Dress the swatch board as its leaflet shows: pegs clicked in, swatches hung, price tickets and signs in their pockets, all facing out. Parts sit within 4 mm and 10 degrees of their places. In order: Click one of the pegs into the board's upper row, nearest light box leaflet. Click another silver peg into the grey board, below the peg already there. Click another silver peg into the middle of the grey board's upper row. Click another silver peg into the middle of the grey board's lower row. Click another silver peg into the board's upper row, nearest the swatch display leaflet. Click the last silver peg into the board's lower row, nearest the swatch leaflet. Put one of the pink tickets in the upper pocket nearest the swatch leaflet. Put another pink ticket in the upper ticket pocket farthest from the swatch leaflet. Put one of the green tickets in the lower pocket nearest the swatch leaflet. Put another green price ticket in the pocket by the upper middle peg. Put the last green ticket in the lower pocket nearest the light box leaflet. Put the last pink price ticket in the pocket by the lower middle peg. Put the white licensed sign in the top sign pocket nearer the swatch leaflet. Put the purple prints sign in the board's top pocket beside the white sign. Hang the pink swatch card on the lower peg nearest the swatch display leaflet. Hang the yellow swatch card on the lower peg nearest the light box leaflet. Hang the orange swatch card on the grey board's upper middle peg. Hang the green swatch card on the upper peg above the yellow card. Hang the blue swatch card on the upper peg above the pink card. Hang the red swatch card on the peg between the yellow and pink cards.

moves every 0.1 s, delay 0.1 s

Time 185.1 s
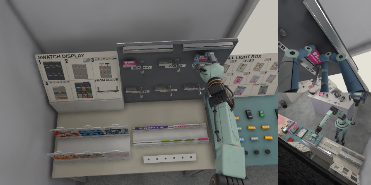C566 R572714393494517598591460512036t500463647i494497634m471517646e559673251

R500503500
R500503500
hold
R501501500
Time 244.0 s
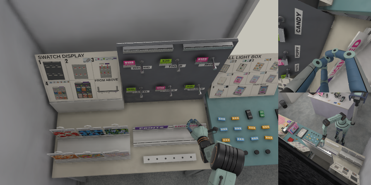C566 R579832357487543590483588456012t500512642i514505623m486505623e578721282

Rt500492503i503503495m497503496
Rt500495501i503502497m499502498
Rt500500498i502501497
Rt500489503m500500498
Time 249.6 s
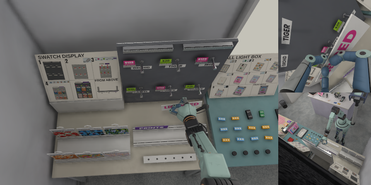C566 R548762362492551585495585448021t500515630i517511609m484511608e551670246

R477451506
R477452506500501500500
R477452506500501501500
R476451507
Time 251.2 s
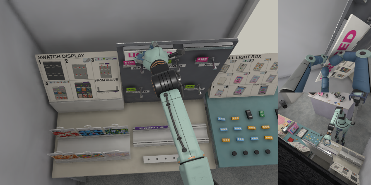C566 R509686387486544589482587454021t500515630i517511609m484511608e538672248

R497498526
R499501518
R500501510
hold
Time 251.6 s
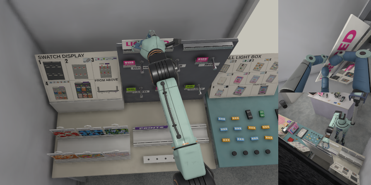C566 R508685396486542590482588456021t500515630i517511609m484511608e536679257

hold
hold
hold
hold
hold
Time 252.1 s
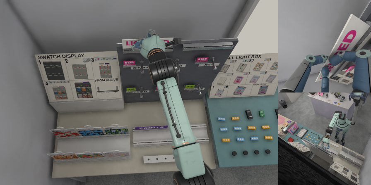C566 R508685396486541590482588457021t500515630i517511609m484511608e536678257

R501501500
R502503500501501500500
R502505500
R501504500
R501503501
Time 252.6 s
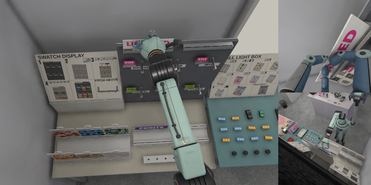C566 R508687396487540591481589458021t500515630i517511609m484511608e536678256

R500502501
R500503500
hold
R501502500t500503495
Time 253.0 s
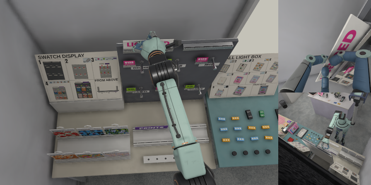C566 R508688396487540591481589458021t500515630i517511608m484511608e536678256

R502502500t500502496
R502502500t500501496
R501501500
R500502500t500504494
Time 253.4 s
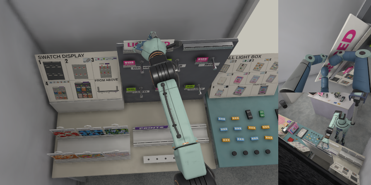C566 R509689396487540591481589458018t500512631i516510608m484510608e537677256

R500503500t500506493
R499503500500500499500
R499504500
R499505501500500499500
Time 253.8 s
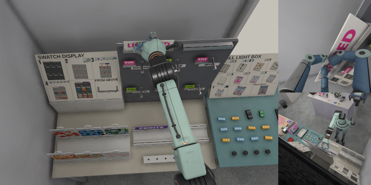C566 R509690396487540591482589458018t500513630i517510608m484510608e537677255

R499504501
R499503500
R500502500t500507492
Rt500509490
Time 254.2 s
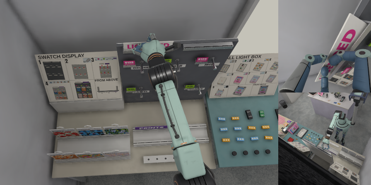C566 R508691396488541591482589458018t500513630i517510608m484510608e536677255

Rt500510489
Rt500511488
Rt500512488
Rt500512487
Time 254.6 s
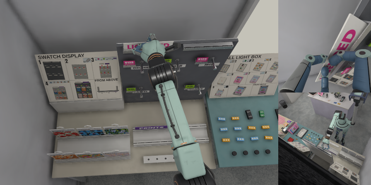C566 R509691396488540591482589458020t500514630i517510608m484511608e536677255

Rt500490510
Rt500473519
Rt500473519
Rt500474513
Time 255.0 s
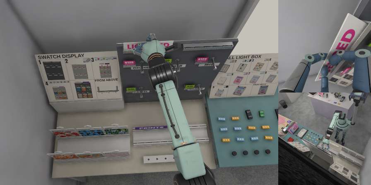C566 R509692396488541591482589458014t500494647i517510609m484509608e537677255

Rt500493502
Rt500501498
Rt500506497
Rt500506497
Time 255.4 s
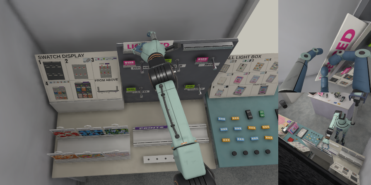C566 R509692396488540591482589458018t500488648i517510609m484509608e537677255

Rt500505497
Rt500504497
Rt500503497
Rt500503498
Rt500502498
R500498500
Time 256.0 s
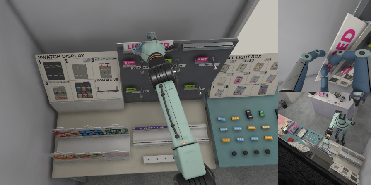C566 R509692396488540591482589458013t500495643i517510609m484509608e537677255

R500495499
R500491498t500501499
R500487497t500502498
R500488492t500502498
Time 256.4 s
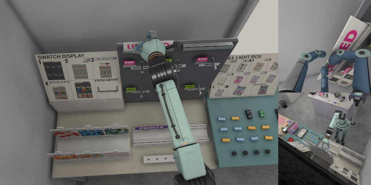C566 R509688395488540591482589458012t500496642i517510609m484509608e537677255

R500492483t500502498
R501496471500499499500
R502498461499499499500
R503504457497499500500
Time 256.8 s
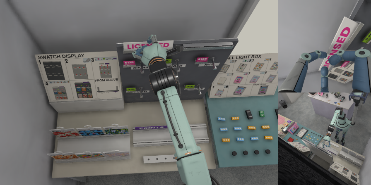C566 R509686383487541591483589458011t500499640i517510609m484509608e539668243

R503517457495498500500
R504530463495497499500
R505540471496497500500
R506546478497497501500
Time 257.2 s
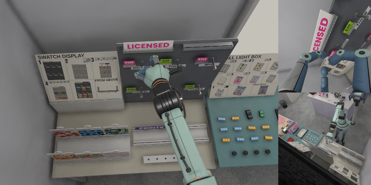C566 R511697367484545588485587453011t500499640i517510609m484509608e543661228

R506550482498498501500
R506551486498499502500
R506552488498499502500
R505552490499499502500
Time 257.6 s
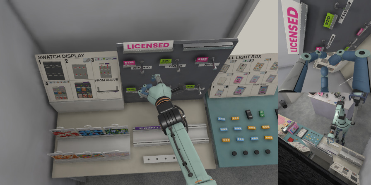C566 R513720360480547586484585450011t500499640i517510609m484509608e544661227

R504553492499499502500
R504553493
R505553493499500501500
R505552494499501502500
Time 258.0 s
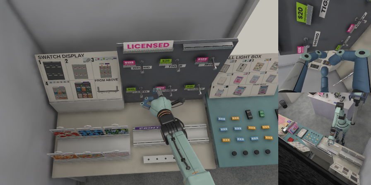C566 R515743357479547586483584449011t500499640i517510609m484509608e543663234

R505551495500501502500
R505553496500501501500
R505552497500501501500
R505552496501502501500
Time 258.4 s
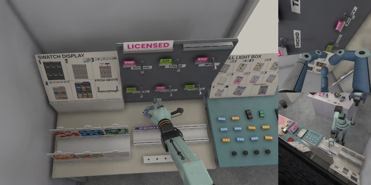C566 R517766356479547586480584450011t500499640i517510609m484509608e541670247

R505552496
R505553497501502501500
R505553497502502501500
R504553497502502500500
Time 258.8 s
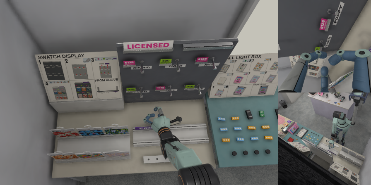C566 R520789354480544587477585452011t500499640i517510609m484509608e539683262

R503553497503502499500
R502551498503501499500
R503552497502501500500
R503551498501501500500
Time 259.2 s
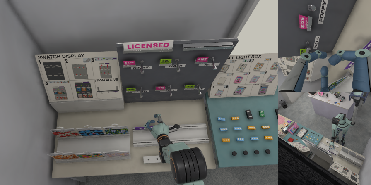C566 R521813353483542589477586455011t500499640i517510609m484509608e536703277

R501545499500501499500
R500538499
R500526499
R501515499499500500500
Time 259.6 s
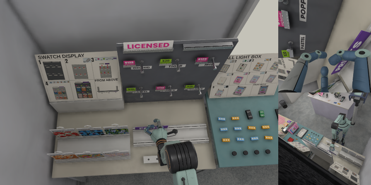C566 R521829353484541590477587456011t500499640i517510609m484509608e535717284

hold
R500501500
hold
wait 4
R498504501
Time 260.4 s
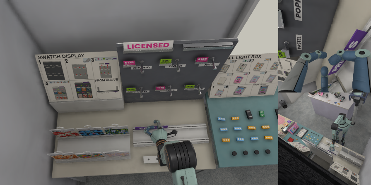C566 R521831353484542589477586455011t500499640i517510609m484509608e535719284

R496509502
R494516502501500500500
R493520501
R494521501
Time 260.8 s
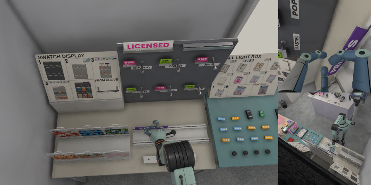C566 R519836354484542589477587455011t500499640i517510609m484509608e533725286

R495519502
R497516502
R498511503
R499505502
